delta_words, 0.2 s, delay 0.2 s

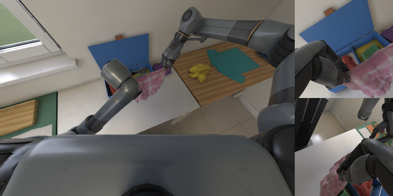R 125 420 412, 0 100 0, -73 0 -68, 0, tips 14 42 124, 24 49 124, 6 52 126, -13 48 121. L -94 429 322, 15 99 6, 38 0 -93, 0, tips 15 -40 124, 24 -51 125, 6 -49 124, -13 -47 121. Base. Head 0 63. Camera 745, 0 89 45, 100 0 0

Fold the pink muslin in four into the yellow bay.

R right 2 up 1 cw 16t507533484i498482491m500487493r500500500 L up 1 near 1 tipaway 0t505467484i498521490m500509495r500500500
